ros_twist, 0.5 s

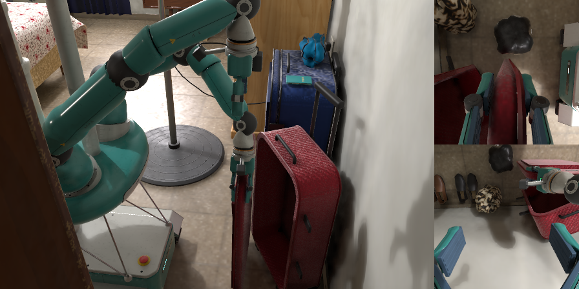R 551 -162 959, 0 0 -100, 0 100 0, 96. L 556 -68 575, 0 -35 -94, -100 3 -1, 31. Camera 615 -963 1420, -12 80 -58, 99 14 -1

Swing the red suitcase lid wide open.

right_twist: {linear: {x: 0.000, y: 0.000, z: 0.000}, angular: {x: 0.00, y: 0.00, z: 0.00}}
right_gripper: {position: 0.096}
left_twist: {linear: {x: -0.214, y: 0.058, z: -0.002}, angular: {x: 0.00, y: 0.00, z: -0.67}}
left_gripper: {position: 0.028}
